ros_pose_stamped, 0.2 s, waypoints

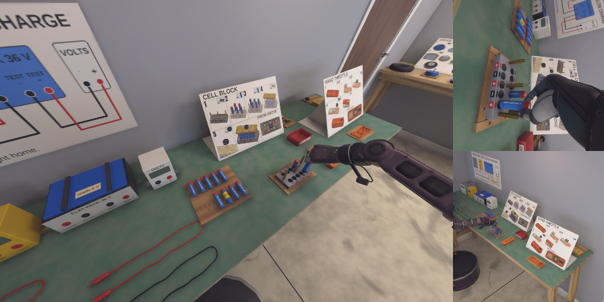R 575 -242 89, 56 5 -83, 0 100 6, 6, tips 13 26 104, 13 52 105, 6 38 53, -9 36 47, -18 35 43. Base. Camera 132 11 528, 70 12 -70, 17 -99 0
pose: {position: {x: 0.5746, y: -0.2422, z: 0.0892}, orientation: {x: 0.007, y: 0.956, z: 0.028, w: 0.291}}
gripper: {position: 0.0063}
thumb: {thumb_x: 0.0128, thumb_y: 0.0258, thumb_z: 0.1042}
index: {index_x: 0.0133, index_y: 0.0518, index_z: 0.1054}
middle: {middle_x: 0.0058, middle_y: 0.0377, middle_z: 0.0530}
ring: {ring_x: -0.0089, ring_y: 0.0356, ring_z: 0.0475}
little: {little_x: -0.0184, little_y: 0.0354, little_z: 0.0426}
base: {forward: 0.0000, left: 0.0000, turn_left: 0.000}

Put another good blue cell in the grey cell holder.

pose: {position: {x: 0.5742, y: -0.2424, z: 0.0865}, orientation: {x: 0.007, y: 0.956, z: 0.028, w: 0.291}}
gripper: {position: 0.0000}
thumb: {thumb_x: 0.0137, thumb_y: 0.0354, thumb_z: 0.1022}
index: {index_x: 0.0144, index_y: 0.0424, index_z: 0.1023}
middle: {middle_x: 0.0058, middle_y: 0.0377, middle_z: 0.0529}
ring: {ring_x: -0.0086, ring_y: 0.0353, ring_z: 0.0477}
little: {little_x: -0.0178, little_y: 0.0346, little_z: 0.0429}
base: {forward: 0.0001, left: 0.0001, turn_left: 0.000}
